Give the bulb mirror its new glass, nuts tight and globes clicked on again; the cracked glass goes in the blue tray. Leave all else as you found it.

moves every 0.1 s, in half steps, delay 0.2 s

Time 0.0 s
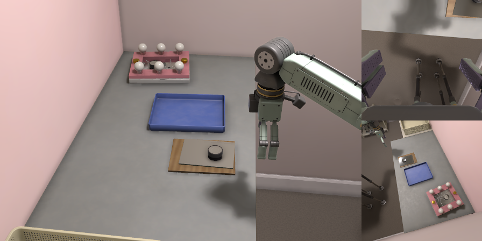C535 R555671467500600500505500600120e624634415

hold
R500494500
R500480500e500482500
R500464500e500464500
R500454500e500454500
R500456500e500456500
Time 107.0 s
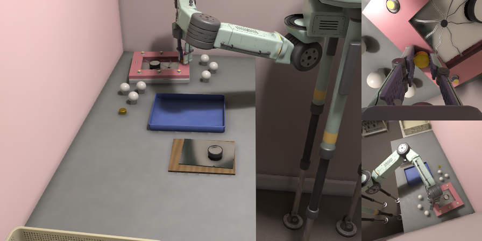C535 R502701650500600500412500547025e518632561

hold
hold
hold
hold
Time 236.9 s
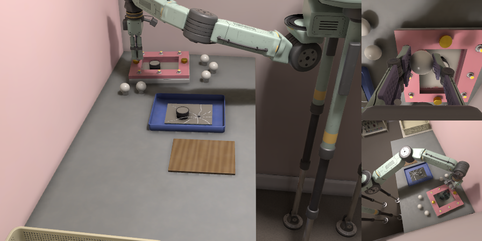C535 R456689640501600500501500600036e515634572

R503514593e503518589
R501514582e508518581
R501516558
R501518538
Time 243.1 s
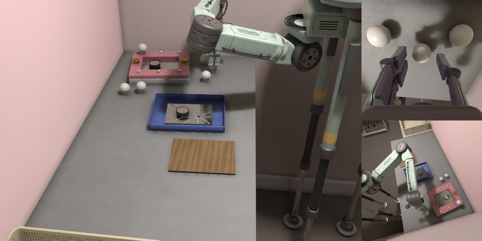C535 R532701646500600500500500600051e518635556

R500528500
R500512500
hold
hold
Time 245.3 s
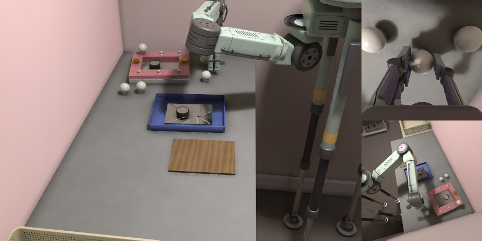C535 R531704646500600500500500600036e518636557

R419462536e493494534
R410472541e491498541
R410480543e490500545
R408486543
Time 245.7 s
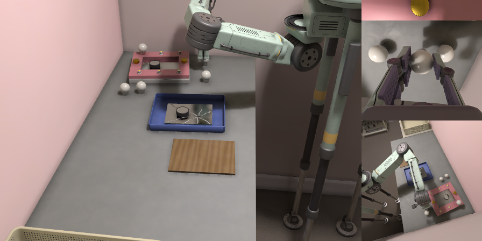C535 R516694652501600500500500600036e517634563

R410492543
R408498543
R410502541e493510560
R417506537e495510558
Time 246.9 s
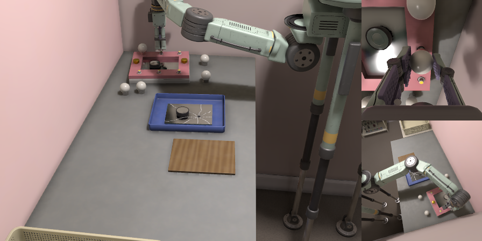C535 R477694671500600500500500600036e513640589

R500512500
R500516498
R500516498
R500518500
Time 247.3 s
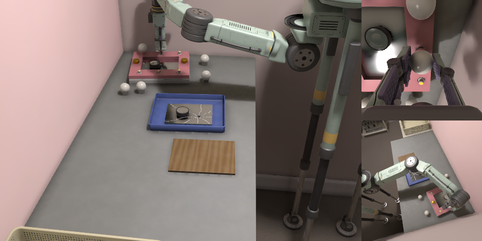C535 R477696671500600500500500600036e513642588

R500524500
R500534500
R500540500
R498546500
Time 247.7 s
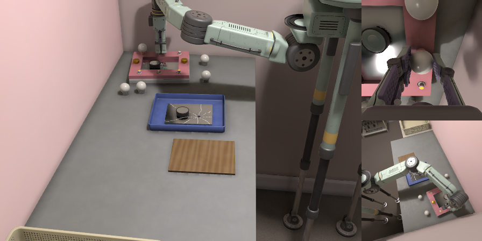C535 R477699671500600500500500600036e513643588

hold
R500534500
R500520500
R500518500
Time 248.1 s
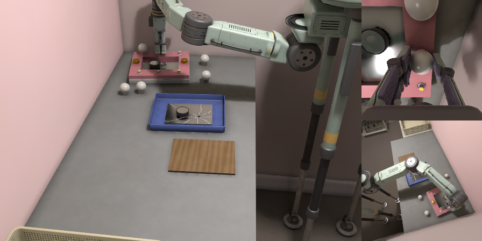C535 R477699671499600501500499600036e512644588

hold
hold
R500506500e502492504
R500498500
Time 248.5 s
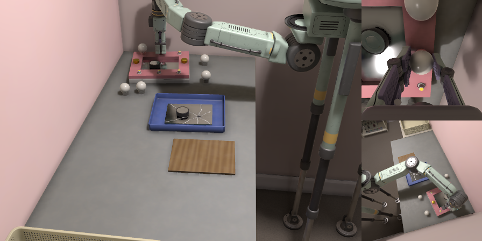C535 R477699671499600501500499600036e512644588

R500496500
hold
hold
R500496500498500500515
hold
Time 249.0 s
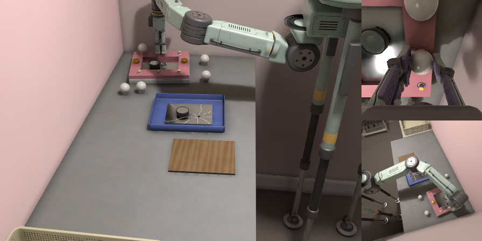C535 R477699671500600501500499600036e513643588

hold
hold
hold
R500500500
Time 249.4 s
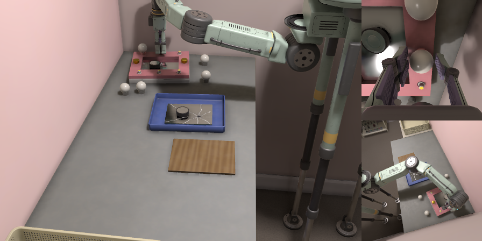C535 R477699671500600500500500600051e513642588

R500490500
R500472500
R497454492
R490442475
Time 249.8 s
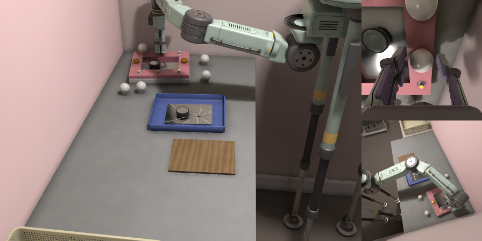C535 R477696671500600500500500600051e513641588

R478454450
R464474423e502484446
R455494408e503490434
R454502404e503500434
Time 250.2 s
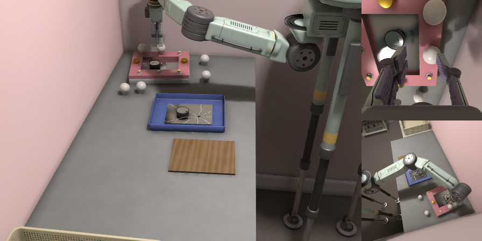C535 R472686661500600500500500600051e514637581

R454508402e503506436
R456510402e505508438
R456512404e507510442
R455514406e508510448
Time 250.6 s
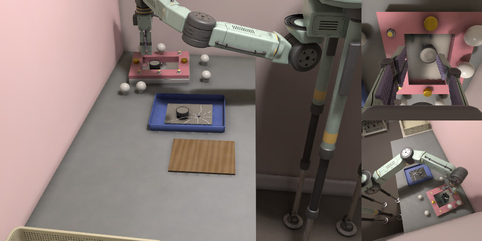C535 R463687642500600500500500600051e515637570

R455518406e508510454
R455520408e507512460
R457522408e507514462
R461522417e509512467
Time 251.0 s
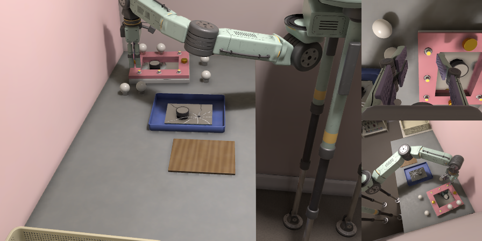C535 R452691619500600500500500600051e517640556

R469522433e506514474
R480522454
R488518473
R495508492
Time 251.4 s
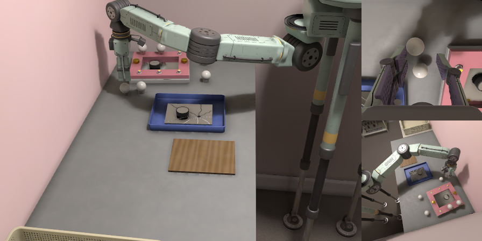C535 R446696604500600500500500600051e518644551

hold
hold
hold
R500520500
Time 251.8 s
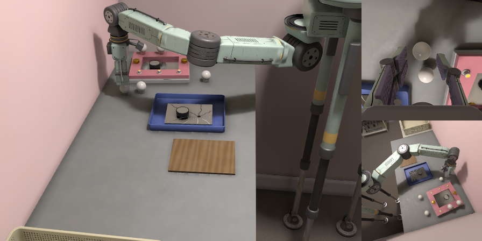C535 R445697603500600500500500600051e518644550

R502540500
R500550500
R500544500
R500532500e500510496
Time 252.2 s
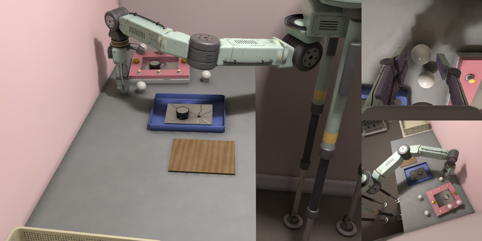C535 R445704603500600500500500600051e517648549

R500518500
R500506500
hold
hold
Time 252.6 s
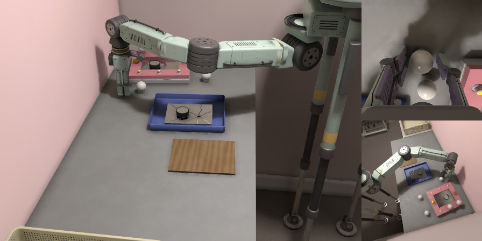C535 R445709603500600500500500600051e517650549

R500500500500500500478
hold
hold
hold
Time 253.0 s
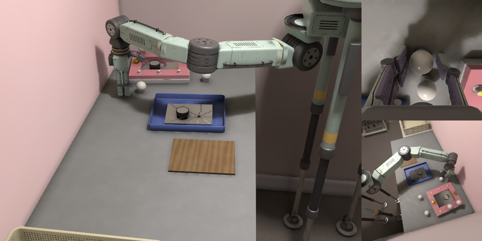C535 R445709603500600500500500600043e517650549

hold
hold
hold
R500500500500500500490
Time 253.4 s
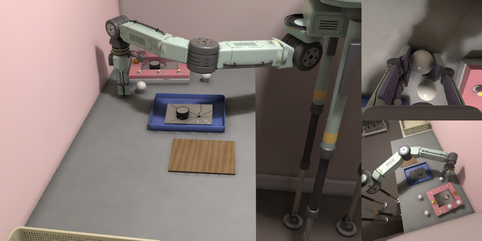C535 R445709603500600500500500600036e517650549

hold
hold
hold
hold
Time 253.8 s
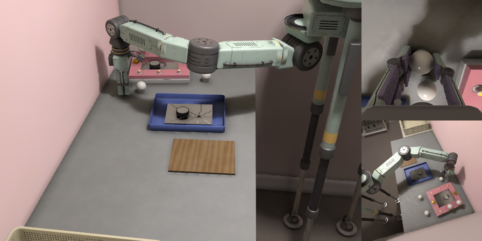C535 R445709603500600500500500600036e517650549

R500480500
R504460502
R517438511
R532430525e508458501
R553440542
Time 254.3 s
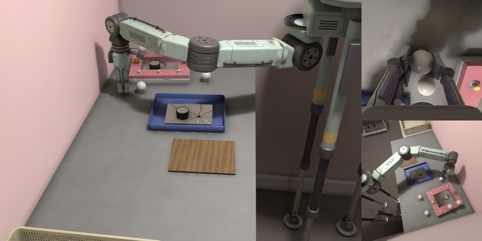C535 R446703604500600500500500600036e518646549

R570456556
R581472565
R585486567e506482498
R577502560e502490502
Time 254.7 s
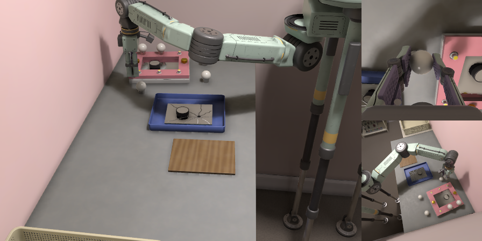C535 R458691614499600500500500600036e520639548

R570512554e500496504
R551520540
R532522527
R515514513
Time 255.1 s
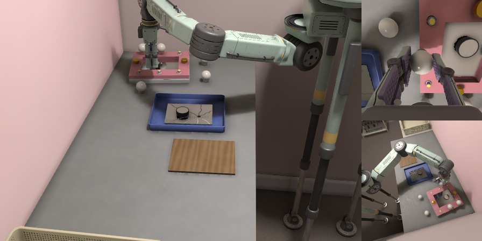C535 R474692626499600500500500600036e520638549

hold
hold
hold
R498506500
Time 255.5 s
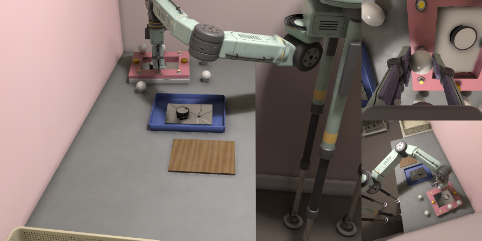C535 R477694628500600500500500600036e520639549

R498512500
R500516500
R500518500
R500518500
R500520500
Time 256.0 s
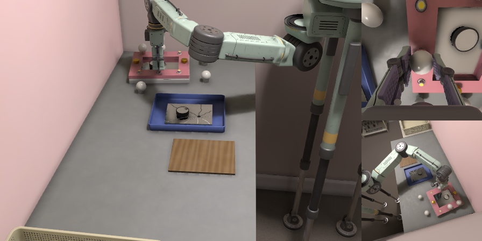C535 R477697628500600500500500600036e519641549

R500528500
R500540500e498512498
R500546500
hold
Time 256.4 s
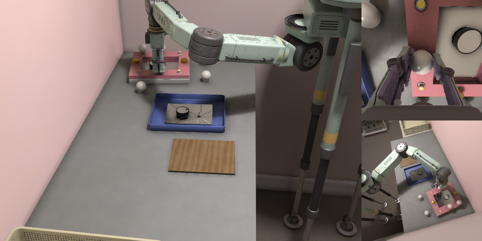C535 R477699628499600500500500600036e519641549

R500532500
R500518500
R500516500
hold
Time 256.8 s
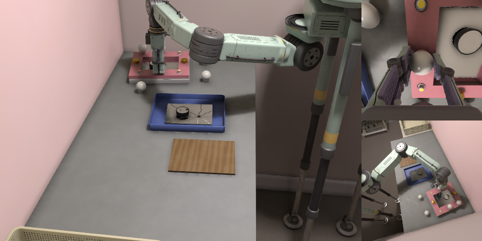C535 R477699628499600500500500600036e519641548

hold
R500506500
R500498500
R500496500
hold
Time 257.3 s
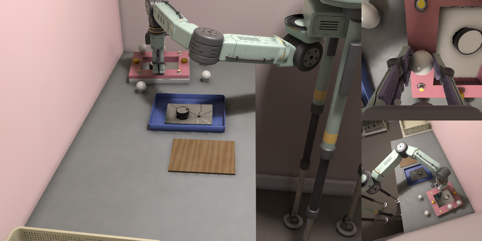C535 R477699628500600500500500600036e519641548

hold
R500496500500500500515
hold
hold
hold
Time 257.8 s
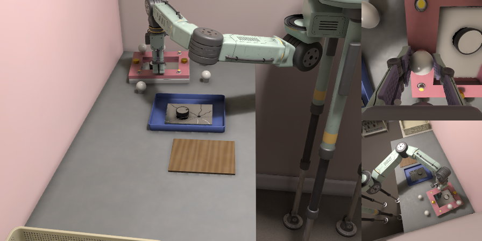C535 R477699628500600500500500600037e519641548

hold
R500500500
R500492500
R500476500
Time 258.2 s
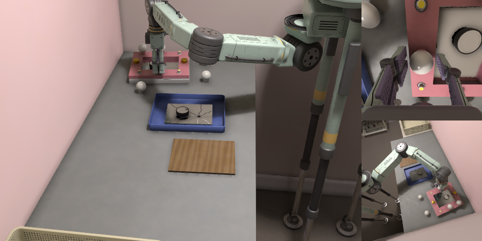C535 R477699628500600500500500600051e519641548

R498458498
R496444494e506472504
R484448477e510472495
R464468449e511486483
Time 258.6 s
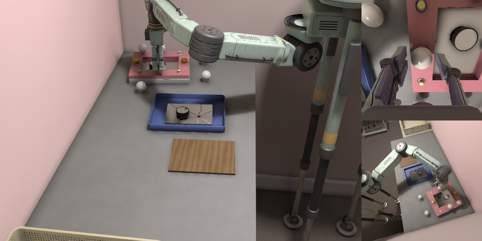C535 R477694628500600500500500600051e520639549

R449494432e510504475
R446516427e506516474
R451530434e504522476
R460538445e501520482
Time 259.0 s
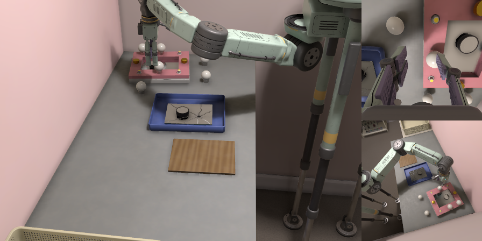C535 R468687617500600500500500600051e522637544

R473538462
R484536479
R493526491
hold
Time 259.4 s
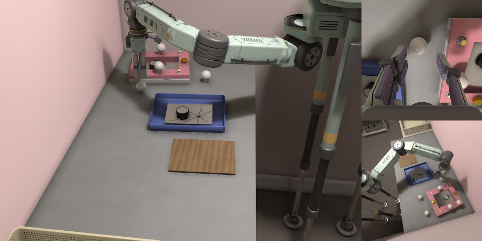C535 R461695606500600500500500600051e523642541

hold
hold
hold
R502520502
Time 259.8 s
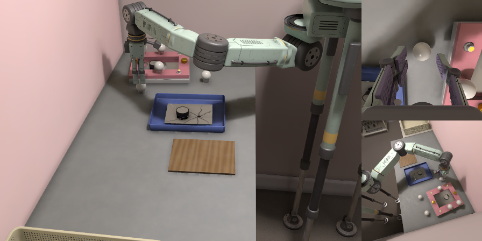C535 R460697606500600500500500600051e523643540

R502540502
R500550500
R500546500
R500532500
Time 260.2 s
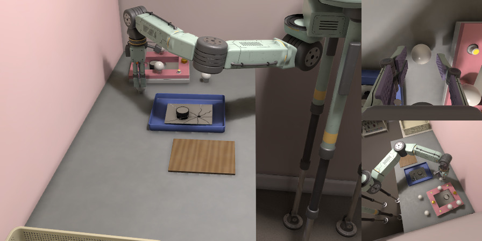C535 R460704606500600500500500600051e522646540

R500518500e498502502
R500508500
hold
hold
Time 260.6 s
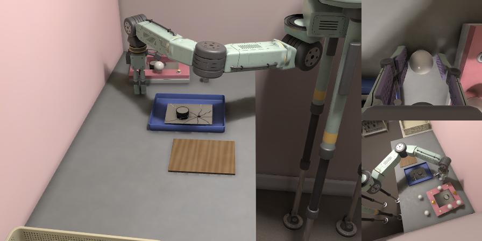C535 R460709606500600500500500600051e522648539

R500500500500500500478
hold
hold
hold
hold
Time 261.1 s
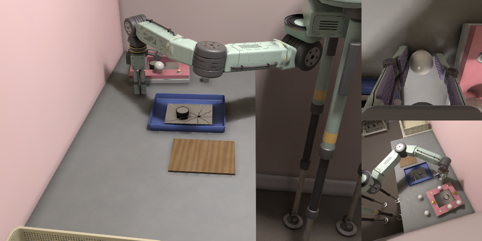C535 R460709606500600500500500600042e522648539

hold
hold
hold
R500500500500500500490
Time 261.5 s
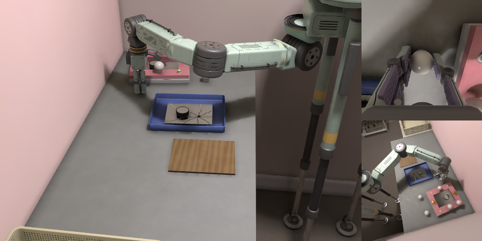C535 R460709606500600500500500600036e522648539

hold
hold
hold
hold
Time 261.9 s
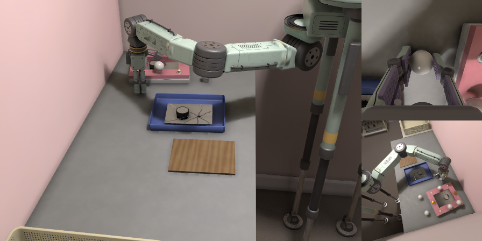C535 R460709606500600500500500600036e522648539

hold
R500486500
R500470504
R496456520
R493450542
R491448559
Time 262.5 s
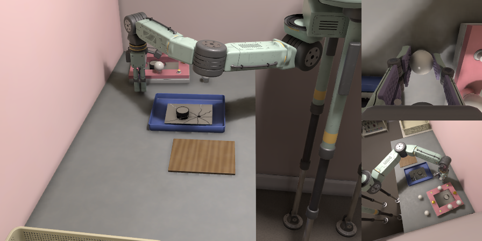C535 R460705607500600500500500600036e522646541

R488452569e479472564
R488464569e481474567
R491478563
R494500544
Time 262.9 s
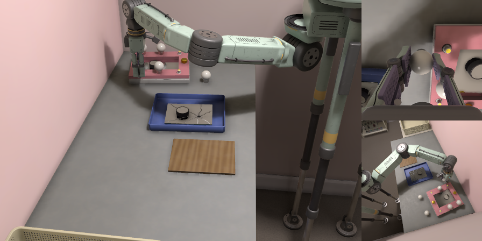C535 R459695618500600500500500600036e518642550

R496512524
R497512510
hold
hold
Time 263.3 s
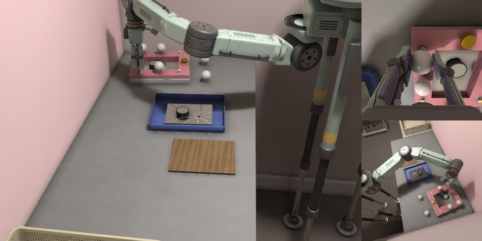C535 R457694628500600500500500600036e515642560

hold
R500506500
R500512500
R500516500
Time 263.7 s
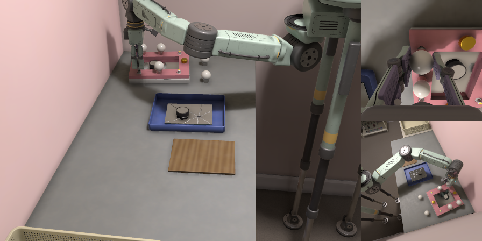C535 R457694628500600500500500600036e515642560

R500518500
R500518500
R500520500
R500528500
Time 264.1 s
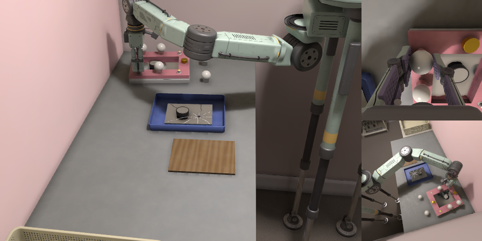C535 R457698628500600500500500600036e515644559

R500540500
R500546500498500498500
R500546500
R500534500
